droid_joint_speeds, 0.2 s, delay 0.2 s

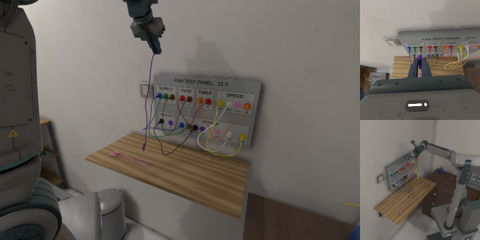R joints -16 3 31 80 -4 55 5, 451 387 525, 49 48 -73, 68 -74 -2, 10. Torso joints 555. Base. Camera 212 -313 487, 42 84 -34, 90 -44 2

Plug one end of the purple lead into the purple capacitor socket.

[0.32, 0.23, -0.27, -0.20, 0.28, 0.19, -0.58, 1.00, 0.000, 0.000, 0.000, 0.00]
